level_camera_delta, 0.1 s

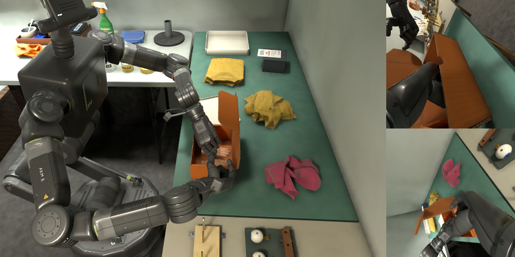R 62 657 596, 14 -8 99, 72 70 -4, 29, tips 15 16 124, 15 77 126, 6 43 74, -10 40 66, -21 39 60. L 45 811 774, 45 89 6, -10 -1 99, 30, tips 15 -15 124, 15 -77 125, 6 -44 71, -10 -40 63, -22 -40 57. Base. Camera 1609, -2 67 74, 100 3 0

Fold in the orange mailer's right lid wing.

R493505473481477470501t500498500i500501500m500500501r500500501l500500500 L499511501503500502504t500500500i503492501m500500500l500500500 B500500500
